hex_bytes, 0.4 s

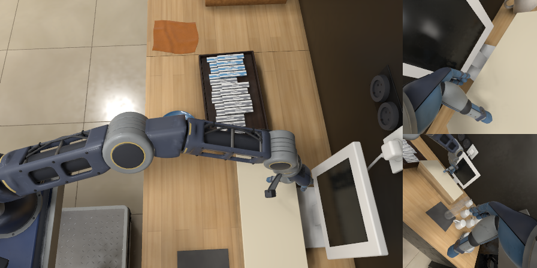R -190 610 -56, 0 100 0, 100 0 5, 81, tips 13 -10 103, 18 89 104, 3 90 105, -11 90 102. L 234 878 221, -20 98 3, -97 -20 15, 81, tips 12 10 103, 18 -89 104, 3 -89 105, -11 -90 103. Camera 1015, 0 92 39, 100 0 0

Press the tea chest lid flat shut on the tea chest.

7FF80080080080080000080080080080080080080080080080080080084EA3454DA038017FF000800800800800800800800800800800800800
